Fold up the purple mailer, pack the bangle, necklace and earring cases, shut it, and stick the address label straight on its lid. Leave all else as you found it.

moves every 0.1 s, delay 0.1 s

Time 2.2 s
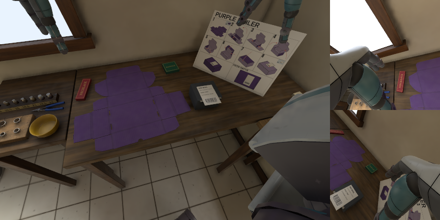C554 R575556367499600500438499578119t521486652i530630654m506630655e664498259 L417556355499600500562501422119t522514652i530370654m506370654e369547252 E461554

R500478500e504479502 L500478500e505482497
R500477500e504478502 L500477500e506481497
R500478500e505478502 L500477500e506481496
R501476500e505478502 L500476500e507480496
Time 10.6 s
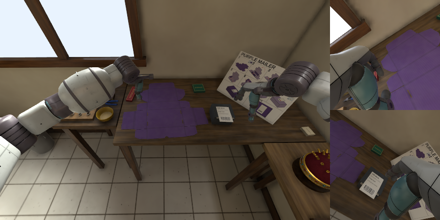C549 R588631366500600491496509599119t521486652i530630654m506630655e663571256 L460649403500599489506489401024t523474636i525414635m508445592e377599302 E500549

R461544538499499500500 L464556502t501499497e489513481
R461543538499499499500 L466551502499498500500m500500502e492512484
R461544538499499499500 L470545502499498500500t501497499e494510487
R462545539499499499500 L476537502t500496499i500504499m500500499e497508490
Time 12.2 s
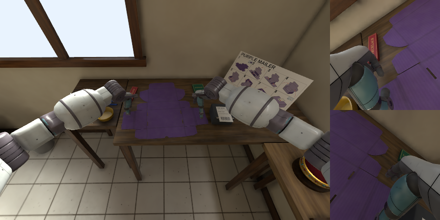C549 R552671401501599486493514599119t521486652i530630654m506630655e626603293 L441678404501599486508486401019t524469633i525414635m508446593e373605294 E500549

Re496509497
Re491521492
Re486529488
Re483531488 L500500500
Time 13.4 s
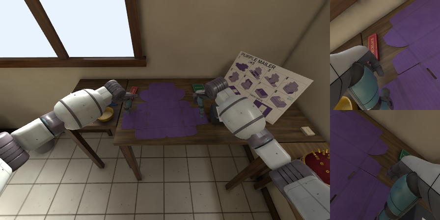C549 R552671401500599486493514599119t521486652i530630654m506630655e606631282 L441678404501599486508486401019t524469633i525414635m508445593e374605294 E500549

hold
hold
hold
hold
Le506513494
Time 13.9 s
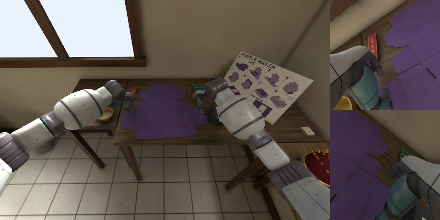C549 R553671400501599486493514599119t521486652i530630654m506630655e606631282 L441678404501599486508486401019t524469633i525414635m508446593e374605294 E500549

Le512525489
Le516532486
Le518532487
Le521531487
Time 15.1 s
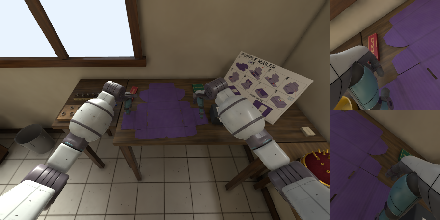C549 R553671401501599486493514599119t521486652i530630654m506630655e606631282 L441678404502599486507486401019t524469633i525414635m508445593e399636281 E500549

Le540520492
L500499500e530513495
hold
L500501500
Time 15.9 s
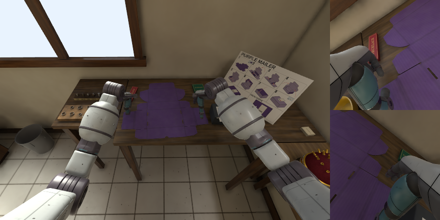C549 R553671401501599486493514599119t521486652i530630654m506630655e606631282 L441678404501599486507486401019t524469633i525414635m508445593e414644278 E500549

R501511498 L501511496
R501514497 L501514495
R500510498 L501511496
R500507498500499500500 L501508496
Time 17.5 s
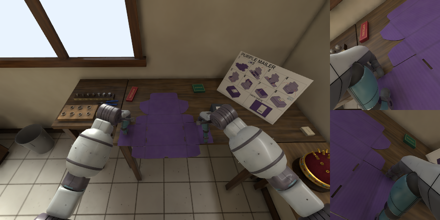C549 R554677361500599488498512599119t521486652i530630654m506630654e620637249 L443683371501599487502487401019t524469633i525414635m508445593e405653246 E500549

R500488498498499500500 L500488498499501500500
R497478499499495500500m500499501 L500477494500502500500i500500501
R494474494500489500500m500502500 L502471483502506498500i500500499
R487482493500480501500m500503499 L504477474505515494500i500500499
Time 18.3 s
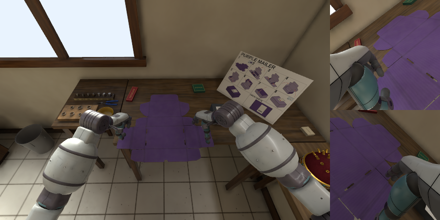C549 R546668357504599489457511589119t521486652i530630654m506630654e628629254 L446673357509600498466501406019t524469633i525414635m508445593e388648230 E500549

R478506499501465503500 L507503475512531486500
R479505499501465503500 L506504474512531487500e467479482
R478505499502465503500 L506505475512531487500e476484488
R479505500501465503500 L507504476512531487500e486490494
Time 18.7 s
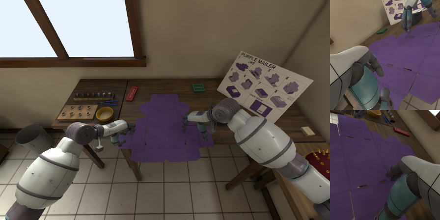C549 R538670356506600494419508558119t521486652i530630654m506630654e629625262 L450673346527596507432524430019t524469633i525414635m508445593e375640222 E500549

R479505500501465503500 L507503477512531486500e495496501
R480505500501468503500 L507504477512532486500e504502506
R482507499501472502500 L507506477511531487500e509506511
R487511500501479501500 L507512480510528488500
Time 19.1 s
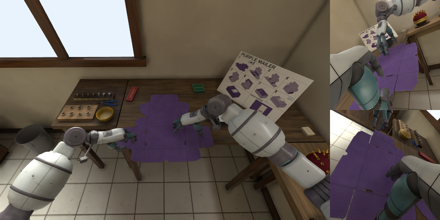C549 R529672356504600499401504516119t521486652i530630654m506630654e624624272 L453674337547588507417546470019t524469633i525414635m508445593e375639223 E500549

R492517500500486501500 L506522483508524490500
R496521499 L504530490505516494500
R499517500500498500500 L502530496
R500511500 L501520499
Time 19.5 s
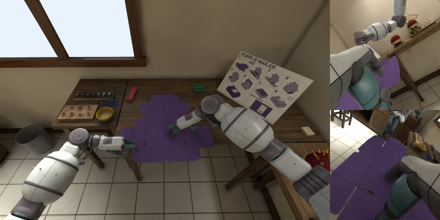C549 R526678356502600500400502499119t521486652i530630654m506630654e621625274 L456682331558582501418558499019t524469633i525414635m508445593e380643227 E500549

hold
Rm499501502
hold
hold
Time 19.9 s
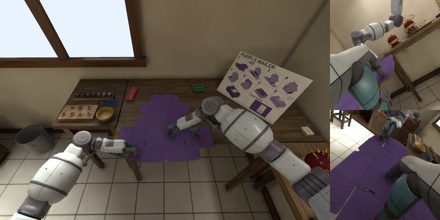C549 R526679357500600501400500499119t521486652i530630654m506629653e620626274 L456686331557582501418557499019t524469633i525414635m508445593e381643228 E500549

R500508499m499502502
hold
L499500503
hold
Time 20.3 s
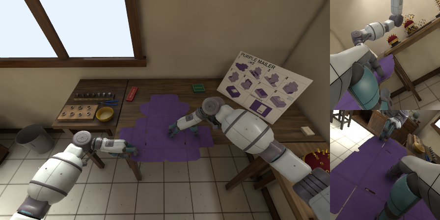C549 R526678357499600501400499499119t521486652i530630654m506629655e621626274 L456686331557582501418557499019t524469633i525414635m508445593e381643228 E500549

Rm499503501
L500500501
Rm498503501
hold
Rm498504501 L505501501
L513501499500499500500
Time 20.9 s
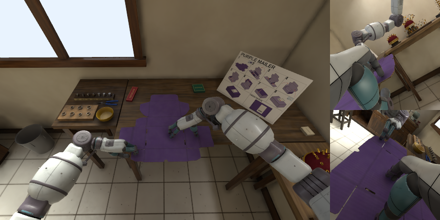C549 R526678357499600501400499499119t521486652i530630654m506629655e621626274 L456686331557582501418557499019t524469633i525414635m508445593e381643228 E500549

L520501499500499501500
L522500500500500503500
Rm499505500 L517495501500500505500
L509488501500500506500
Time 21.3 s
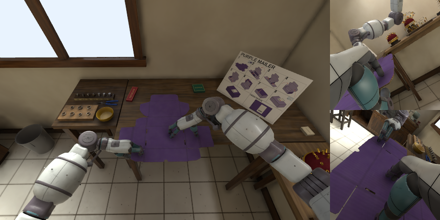C549 R526678357499600501400499498119t521486652i530630654m506630655e621626274 L464686331554584501416554498019t524469633i525414635m508445593e383645229 E500549

L504482501500500508500
L504479501500500511500
Rm498505500 L509478502499500514500
L514478502499500516500
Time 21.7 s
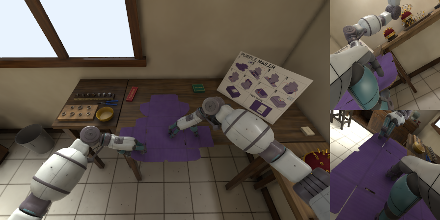C549 R526678357499600501400499499119t521486652i530630654m506630655e621626274 L466678331541591501409541498020t524470633i525414635m508445593e378641232 E500549

L519480502499500515500
L522481501500500513500
L526485501500500510500t501500500
L530490502500500508500
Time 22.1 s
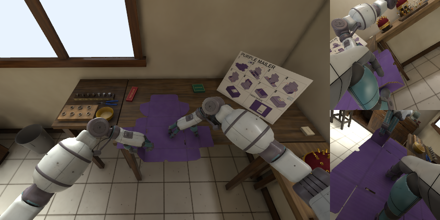C549 R526678357499600501400499498119t521486652i530630654m506630654e621626274 L474671331522597501403522498020t524470633i525414635m508445593e377639241 E500549

L533498502500500507500
L533504502500500506500t500499500
Rm498506500 L531510501499500505500
L527515502500500504500
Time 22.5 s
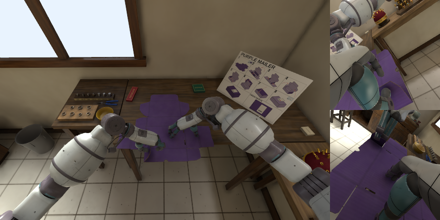C549 R526678357499600501400499498119t521486652i530630654m506630654e621626274 L486672331513599500401513498020t525470633i525414635m508445593e385642249 E500549

L522521502500500503500
L518525501
L513522501
L506515501t499499499
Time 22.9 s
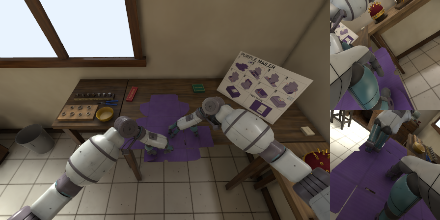C549 R526678357499600501400499498119t521486652i530630654m506630654e621626274 L494681331511599500401511498019t525469633i525414635m508445593e391646251 E500549

Rm498506501 L501507501
L500504501500500500500
L496495501t499500501
L489481501
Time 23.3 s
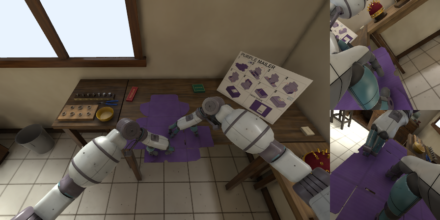C549 R526678357499600501400499498119t521486652i530630654m506630655e621626274 L494681332510599500401510498019t524469632i525414635m508445593e391646251 E500549

L480472501t500501501e485492501
Rm498506500 L473473501t500501501e481490498
L469482500e479489495
Rm498506499 L468490501e478488493
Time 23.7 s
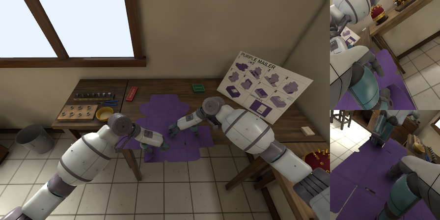C549 R526678357499600501400499498119t521486652i530630654m506630655e621626274 L486672331510599501401510498019t524469633i525414635m508445593e386643250 E500549

L472497500e482490492
L477501501
Rm499504500 L482504500
Rm499503500 L485505501
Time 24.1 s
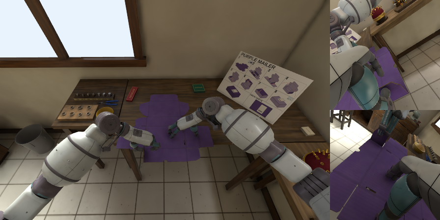C549 R526678357499600501400499498119t521486652i530630654m505632654e621626274 L475671331511599500401511498019t524470634i525414635m508445593e378638247 E500549

L487499501
L491485501
Rm499502501 L493477509
Rm499502501 L492479525
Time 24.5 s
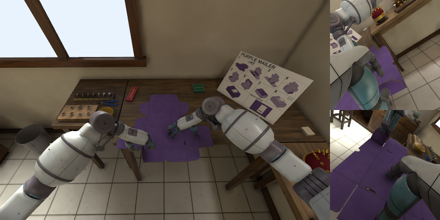C549 R526678357500600501400500498119t521486652i530630654m505632654e621626274 L471666332511599501401511498019t524470634i525414635m508445593e375636247 E500549

Rm499501501 L489486542
Rm500501501 L487492554
L485494559e515495542
L485495561e517494542
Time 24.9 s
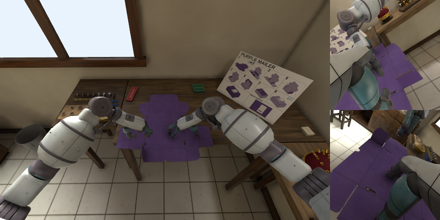C549 R526678357500600501400500499119t521486652i530630654m506632654e621626274 L466661351511599500401511498019t524470634i525414635m508445593e378633262 E500549

Rm499500502 L485495561
L485495561
L485501556
Rm499500501 L488512548
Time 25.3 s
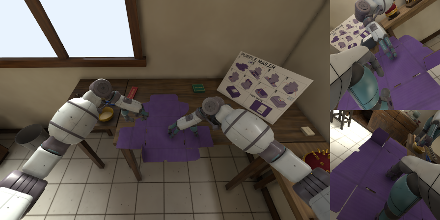C549 R526678357499600501400499499119t521486652i530630654m506631655e621626274 L460659375511599499401511498019t524470634i525414635m508445593e385629279 E500549

L491523535
Rm499500501 L495530521
Rm499499501 L498532510
L499532503501500501500
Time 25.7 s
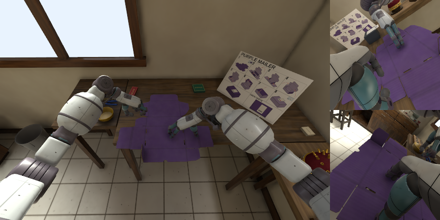C549 R526678357499600501400499499119t521486652i530630654m506631655e621626273 L458670385511599499401511498019t524470634i525414635m508445593e391629285 E500549

L499530501
L500528500
L501522500
Rm499499501
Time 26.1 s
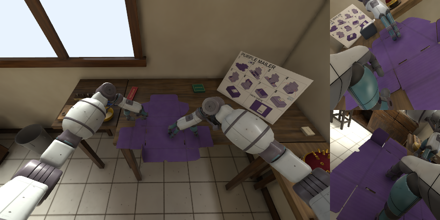C549 R526678357499600501400499499119t521486652i530630654m506631655e621626274 L458680385511599500401511498019t524470634i525414635m508445593e393631283 E500549

hold
hold
Rm499498501
L500502501
hold
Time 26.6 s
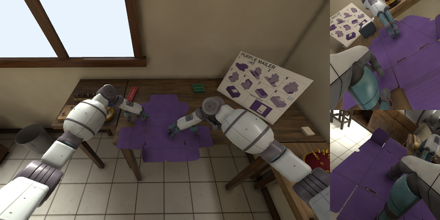C549 R526678357499600501400499499119t521486652i530630654m506631654e621626274 L458681385511599500401511498019t524470634i525414635m508445593e393631283 E500549

L498503502
L495506502
L494509502
L496510502
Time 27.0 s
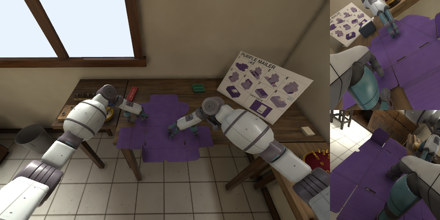C549 R526678357499600501400499498119t521486652i530630654m506631654e621626274 L457682385511599500401511498019t524470634i525414635m508445593e393631283 E500549

Rm500498501 L499508502
hold
Lt500501500
Rm500497501
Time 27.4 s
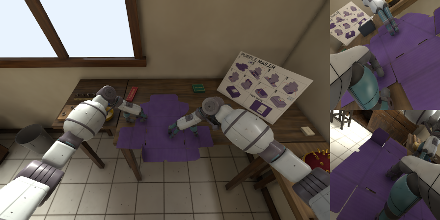C549 R526678357499600501400499499119t521486652i530630654m506631654e621626274 L456684385510599500401510498019t524469632i525414635m508445593e393631284 E500549

hold
Lt500501501
Rm500497502 L503502501
L505502501t500501502
L508502501
L508502501
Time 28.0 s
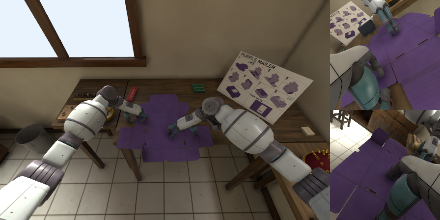C549 R526678357499600501400499499119t521486652i530630654m506631654e621626274 L457684385510599500401510498020t524470633i525414635m508445593e394631284 E500549

L506502500
hold
Rm500497502 L503500500t500499500
L503496501t500498500
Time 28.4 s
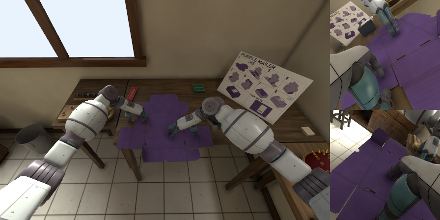C549 R526678357499600501400499499119t521486652i530630654m506630654e621626274 L458683385510600500401510498021t524471634i525414635m508445593e394631284 E500549

L503491501t500498499
L504486501t500496498
L506482501
L509481501t500495498
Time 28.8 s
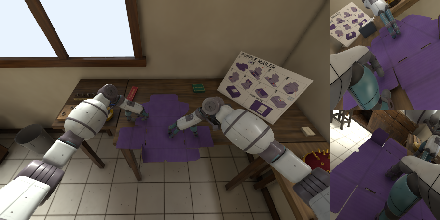C549 R526678357499600501400499499119t521486652i530630654m506630655e621626274 L459679385510599500401510498022t524472635i525414635m508445593e393631284 E500549

L513481501
L516482501t500495498
L519485501t500494498
L518489501
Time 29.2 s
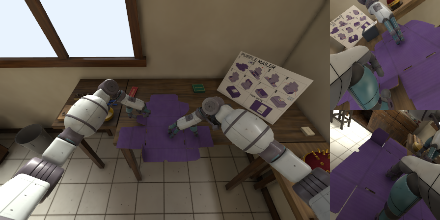C549 R526678357499600501400499499119t521486652i530630654m506630655e621626274 L463671386510599500401510498021t524471633i525414635m508445593e394630286 E500549

L513495500
Lt501496500
Lt501498501
L501503501
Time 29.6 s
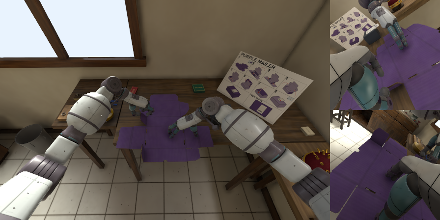C549 R526678357499600501400499499119t521486652i530630654m506631655e621626274 L467668386510599500401510498017t523467631i525414635m508445593e395629287 E500549

Lt501500502
L496503501500500496500t501501502
L486504501500500490500t501502502
L477511501500500485500t501502502
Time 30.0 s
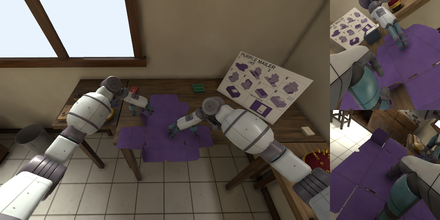C549 R526678357499600501400499499119t521486652i530630654m506631655e621626274 L466668386513599501401513498017t524467633i525414635m508445593e394630286 E500549

L473519501500500485500t501502501
L478526500500500490500t500502500
L488528500
L498523501500500500500
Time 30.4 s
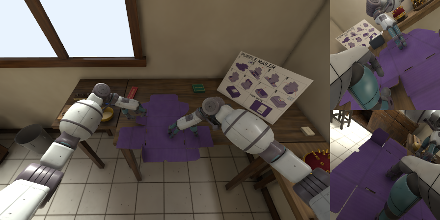C549 R526678357499600501400499499119t521486652i530630654m506630655e621626274 L458674385529596500404529498019t525469634i525414635m508445593e394633282 E500549

Rm499497501 L504514501
L510505501
L514500501500500499500
L518493501
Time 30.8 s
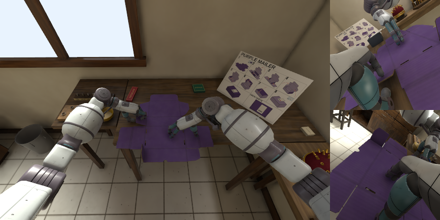C549 R526678357499600501400499499119t521486652i530630654m506630654e621626274 L460680385530595501405530498020t525470634i525414635m508445593e396634281 E500549

L519482501500500501500
L521476501500500504500
L524478501500500507500
L527486501499500508500
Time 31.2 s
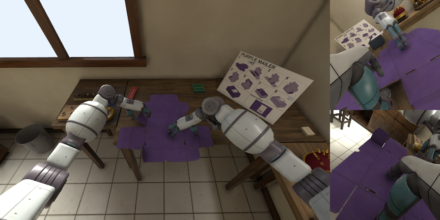C549 R526678357499600501400499498119t521486652i530630654m506630654e621626274 L467673386527596501404527498020t525470634i525414635m508445593e398633284 E500549

L531492502499500508500t499499499
L533499501499500507500
L534505501500500506500
Rm500497501 L531510501500500505500
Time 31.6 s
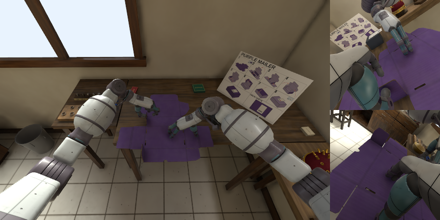C549 R526678357499600501400499498119t521486652i530630654m506630654e621626274 L479671386516599500401516498020t524470633i525414635m508445593e403632289 E500549

L528516501500500505500
L522520502500500504500
L517521501
Rm500496502 L510517501
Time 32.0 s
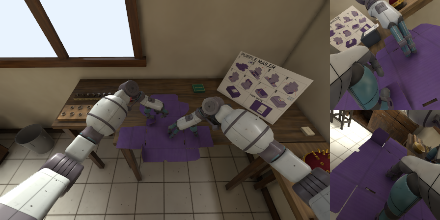C549 R526678357499600501400499499119t521486652i530630654m506631654e621626274 L489677386510599500401510498019t524469633i525414635m508445593e410634291 E500549

L506512501
L502507501
L500503500
L496494500t501500501
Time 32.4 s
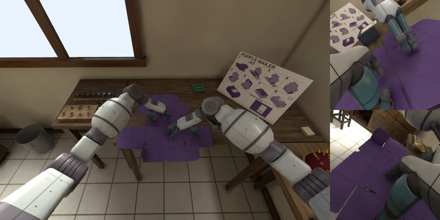C549 R526678357499600501400499499119t521486652i530630654m506631654e621626274 L492681386510599500401510498019t524469633i525414635m508445593e411634291 E500549

L490483501
L482476501
L474478500
L470484500
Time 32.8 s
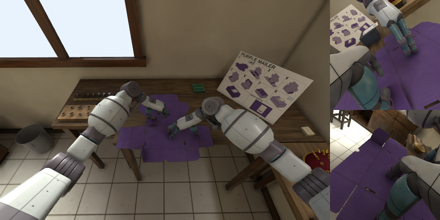C549 R526678357499600501400499499119t521486652i530630654m506631654e621626274 L487674386510599500401510498019t524469633i525414635m508445593e406632290 E500549

L469490500
L473496501
Rm499496502 L478501501
L482505501
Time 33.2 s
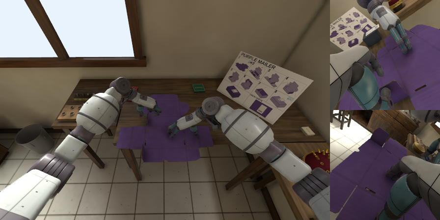C549 R526678357499600501400499499119t521486652i530630654m506630654e621626274 L475670386511599500401511498019t525469634i525414635m508445593e399631289 E500549

L484506500
R501505500 L488499500
R501498501 L492484500
R500489501499500496500m500496502 L495472493500500502500
